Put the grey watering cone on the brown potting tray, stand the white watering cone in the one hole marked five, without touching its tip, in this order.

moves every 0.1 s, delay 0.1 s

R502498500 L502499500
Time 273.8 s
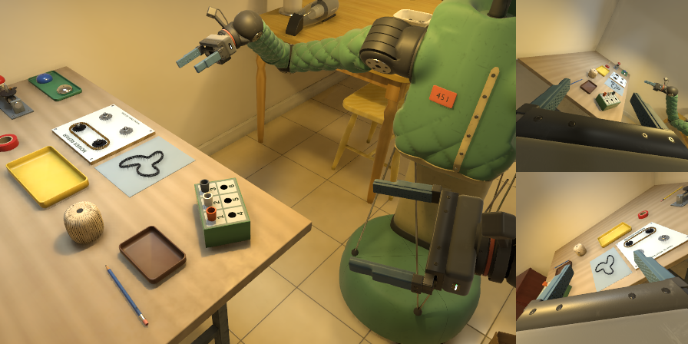C540 R452623512425529440446526580110e532675643 L533598343411515544539473588110e684663336

R503500493501499500500
R506503481504497499500
R510506468507496498500 L501498500
R514509457508495497460
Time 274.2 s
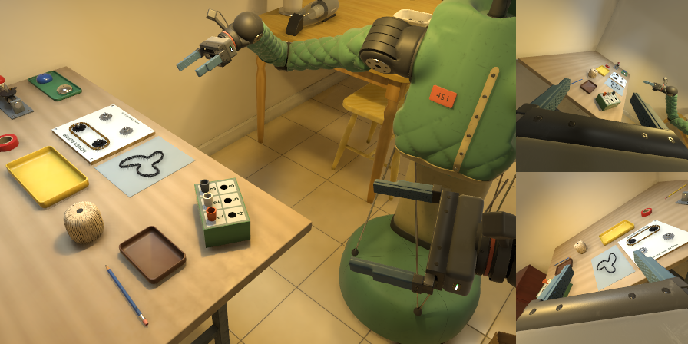C540 R453624508426531440445525580110e529672643 L534598343411515544539473588110e684663336

R516510451509494496460
R516510448510493496460
R516510448511493496460
R517511448511493496500
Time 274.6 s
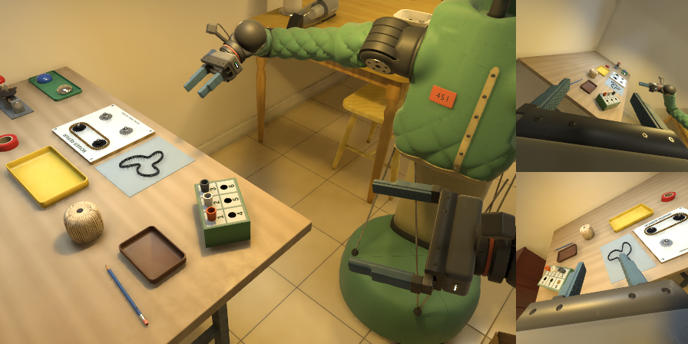C540 R459629485435544439439516577052e510655636 L533598343411515544539473588110e684663336

R517511448510492497500
R517511448510492497500
R517511447511493496500
R517510448511493496500 L502499501
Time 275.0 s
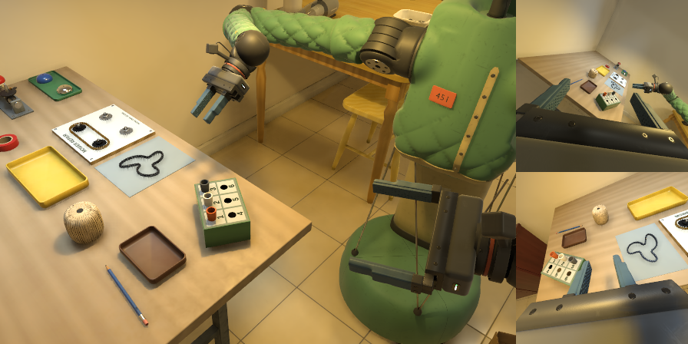C540 R465635465442555440432509573040e489630622 L533598343411515544539473588110e684662336

R517511448510493496500
R516511451510493496500e471440437
R513512458508494497500e478454444
R508514467506495497500
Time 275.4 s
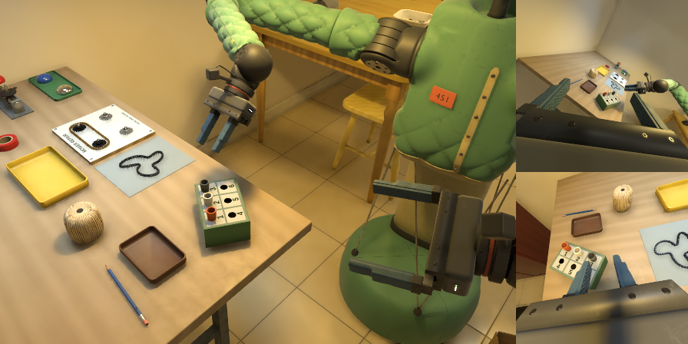C540 R471641441453569445425501566040e474602598 L533598343411515544539473588110e684663336

R504512479e491475467
R502507491e496483481 L501498501
R501503498
hold
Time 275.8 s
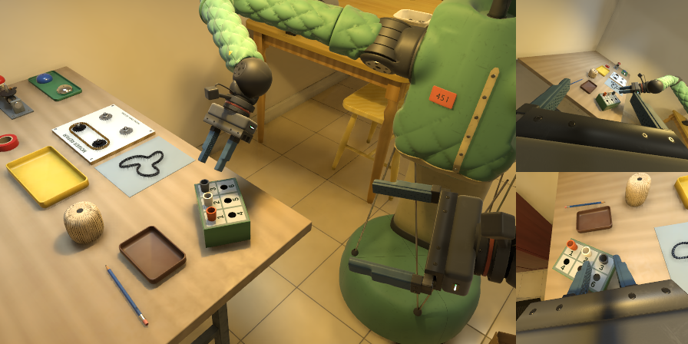C540 R473646433456572446423500563040e470591585 L533598343411515544539473588110e684662335

L502498500
hold
R502498500
hold
R501499499
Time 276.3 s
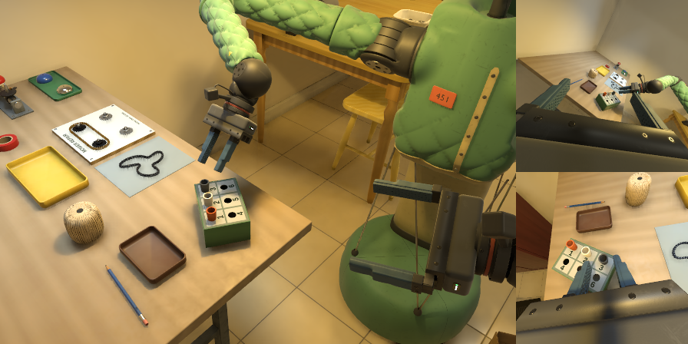C540 R472646433456572446423500563040e470591585 L533598343411515544539473588110e684662336

R499506497501500500500
R497513495
R496517494
R496518494
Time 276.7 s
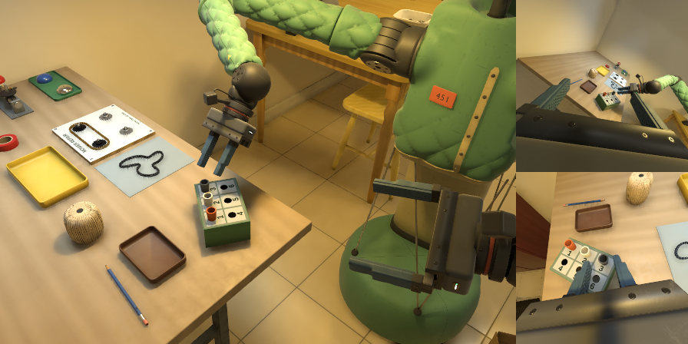C540 R472649432456572446423500563040e470590583 L533598343411515544539473588110e684662336

R497515495e497492484
R498512496e498487484
R499507497
R500503499
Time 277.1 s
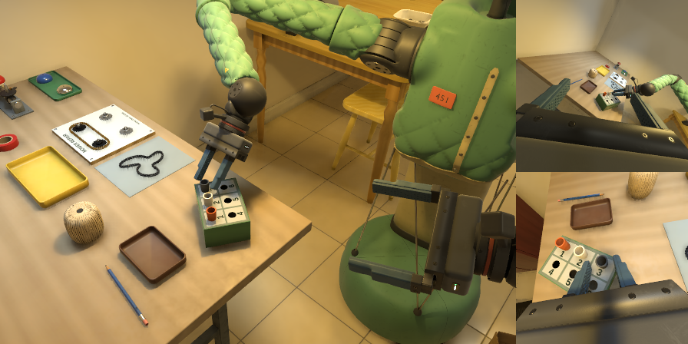C540 R470657429456572446423500563040e469588579 L533598343411515544539473588110e684662335

hold
hold
R501497500500499501473
hold
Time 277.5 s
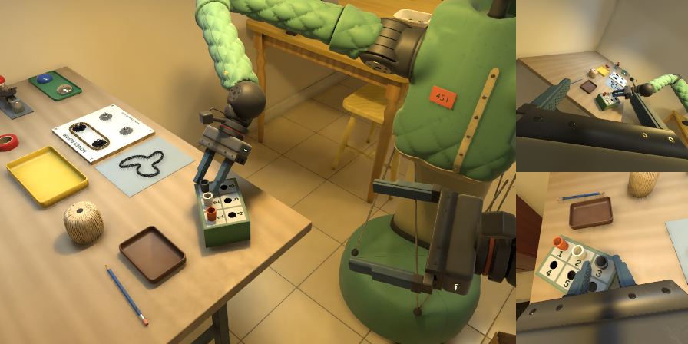C540 R469658429456572446423500563040e469587579 L533598343411515544539473588110e684662335

R501498500500500500500
hold
hold
hold
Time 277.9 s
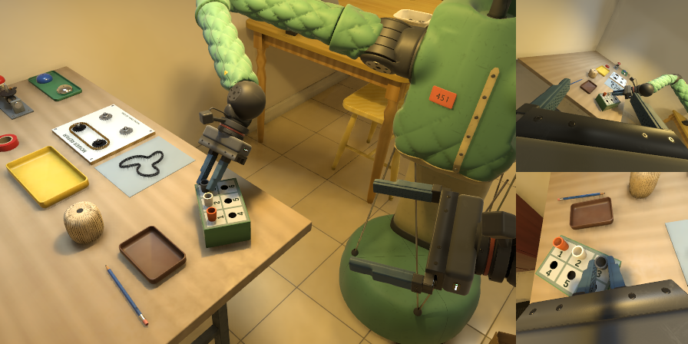C540 R469658429456572446422500563021e469587579 L533598343411515544539473588110e684662335

R501499501500500500492
hold
hold
R501487500
R501475500
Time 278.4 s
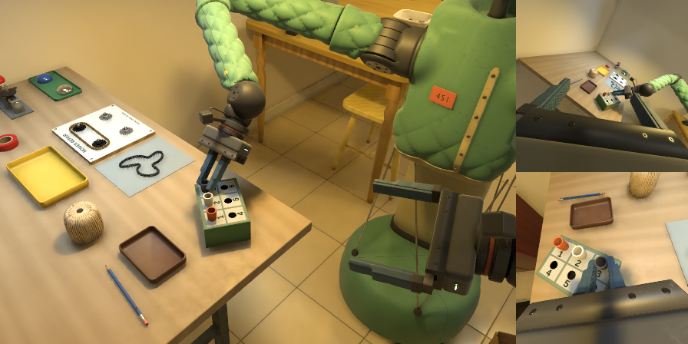C540 R469658429456572446422500563020e469588579 L533598343411515544539473588110e684662335

R502465500
R502461500e503489499
R500458499500501499500e503488498
R499459498500503497500e502486495 L501499500
